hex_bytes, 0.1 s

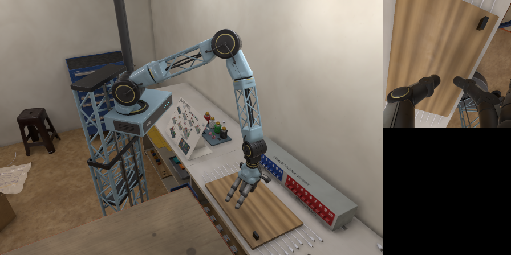R 260 999 975, -1 100 2, -74 1 -67, 26, tips 0 -26 176, 30 124 157, 0 23 178, -30 124 157. Base. Camera 1156, -1 53 85, 100 2 0

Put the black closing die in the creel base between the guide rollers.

9318CA81B7F78068E3D7C8007FA80C800800800800800800800800800800800800
